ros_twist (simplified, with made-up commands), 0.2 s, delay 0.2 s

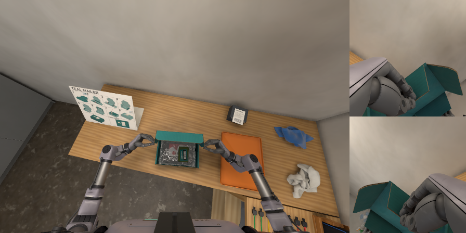R 297 -180 991, -4 100 -1, 100 4 9, 0, tips 15 41 124, 21 51 125, 5 50 125, -11 51 122, -29 52 110. L 322 130 990, -20 -98 -2, -98 20 -9, 0, tips 14 -41 124, 21 -51 126, 5 -50 125, -11 -51 122, -29 -52 110. Base. Head 0 69. Camera 216 0 1685, 36 0 -93, 0 -100 0

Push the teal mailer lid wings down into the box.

right_twist: {linear: {x: 0.018, y: 0.077, z: 0.001}, angular: {x: 0.00, y: 0.00, z: 0.00}}
right_gripper: {position: 0.000}
right_thumb: {thumb_x: 0.000, thumb_y: 0.000, thumb_z: 0.000}
right_index: {index_x: 0.000, index_y: 0.000, index_z: 0.000}
right_middle: {middle_x: 0.000, middle_y: 0.000, middle_z: 0.000}
right_ring: {ring_x: 0.000, ring_y: 0.000, ring_z: 0.000}
right_little: {little_x: 0.000, little_y: 0.000, little_z: 0.000}
left_twist: {linear: {x: 0.007, y: -0.078, z: 0.000}, angular: {x: 0.00, y: 0.00, z: 0.00}}
left_gripper: {position: 0.000}
left_thumb: {thumb_x: 0.000, thumb_y: 0.000, thumb_z: 0.000}
left_index: {index_x: 0.000, index_y: 0.000, index_z: 0.000}
left_middle: {middle_x: 0.000, middle_y: 0.000, middle_z: 0.000}
left_ring: {ring_x: 0.000, ring_y: 0.000, ring_z: 0.000}
left_little: {little_x: 0.000, little_y: 0.000, little_z: 0.000}
cmd_vel: {linear: {x: 0.000, y: 0.000}, angular: {z: 0.00}}
head: {pan: 0.00, tilt: 0.00}
